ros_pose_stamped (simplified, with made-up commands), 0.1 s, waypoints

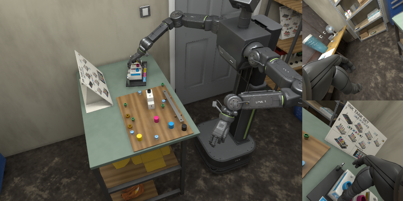R 632 -362 147, 2 4 -100, 97 -23 1, 81, tips 13 -11 103, 20 90 104, 4 89 106, -9 35 50, -18 34 45. L 469 484 234, 0 0 -100, -83 -56 0, 39, tips 13 -14 104, 20 -65 105, 5 -65 105, -8 -34 56, -18 -33 50. Base. Camera 894 1025 1127, -18 -70 -69, -95 31 -7
right_pose: {position: {x: 0.6321, y: -0.3625, z: 0.1466}, orientation: {x: -0.782, y: -0.622, z: -0.022, w: 0.009}}
right_gripper: {position: 0.0806}
right_thumb: {thumb_x: 0.0132, thumb_y: -0.0108, thumb_z: 0.1032}
right_index: {index_x: 0.0198, index_y: 0.0898, index_z: 0.1040}
right_middle: {middle_x: 0.0045, middle_y: 0.0885, middle_z: 0.1059}
right_ring: {ring_x: -0.0088, ring_y: 0.0345, ring_z: 0.0501}
right_little: {little_x: -0.0185, little_y: 0.0341, little_z: 0.0445}
left_pose: {position: {x: 0.4685, y: 0.4843, z: 0.2341}, orientation: {x: -0.884, y: 0.467, z: 0.001, w: 0.000}}
left_gripper: {position: 0.0389}
left_thumb: {thumb_x: 0.0128, thumb_y: -0.0136, thumb_z: 0.1044}
left_index: {index_x: 0.0196, index_y: -0.0648, index_z: 0.1054}
left_middle: {middle_x: 0.0053, middle_y: -0.0654, middle_z: 0.1053}
left_ring: {ring_x: -0.0085, ring_y: -0.0338, ring_z: 0.0556}
left_little: {little_x: -0.0176, little_y: -0.0325, little_z: 0.0503}
base: {forward: 0.0000, left: 0.0000, turn_left: 0.000}

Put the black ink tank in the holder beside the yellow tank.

right_pose: {position: {x: 0.6295, y: -0.3154, z: 0.1499}, orientation: {x: -0.684, y: -0.729, z: -0.018, w: 0.012}}
right_gripper: {position: 0.0801}
right_thumb: {thumb_x: 0.0132, thumb_y: -0.0100, thumb_z: 0.1036}
right_index: {index_x: 0.0197, index_y: 0.0897, index_z: 0.1041}
right_middle: {middle_x: 0.0054, middle_y: 0.0892, middle_z: 0.1049}
right_ring: {ring_x: -0.0078, ring_y: 0.0333, ring_z: 0.0539}
right_little: {little_x: -0.0180, little_y: 0.0331, little_z: 0.0475}
left_pose: {position: {x: 0.4687, y: 0.4852, z: 0.2333}, orientation: {x: -0.882, y: 0.470, z: 0.001, w: -0.001}}
left_gripper: {position: 0.0386}
left_thumb: {thumb_x: 0.0129, thumb_y: -0.0141, thumb_z: 0.1045}
left_index: {index_x: 0.0196, index_y: -0.0642, index_z: 0.1055}
left_middle: {middle_x: 0.0053, middle_y: -0.0655, middle_z: 0.1053}
left_ring: {ring_x: -0.0086, ring_y: -0.0339, ring_z: 0.0556}
left_little: {little_x: -0.0173, little_y: -0.0325, little_z: 0.0504}
base: {forward: 0.0001, left: -0.0001, turn_left: 0.000}
